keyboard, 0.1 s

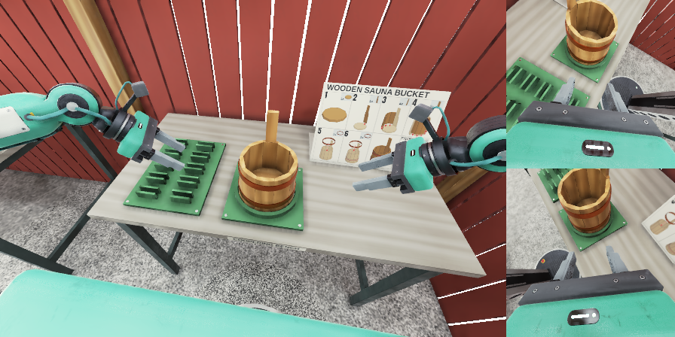R 254 353 297, -58 75 32, 51 2 86, 60. L -186 346 356, 65 75 11, 21 -4 -98, 60. Base. Camera 1391, 0 74 67, 100 0 0

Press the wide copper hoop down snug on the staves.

esc
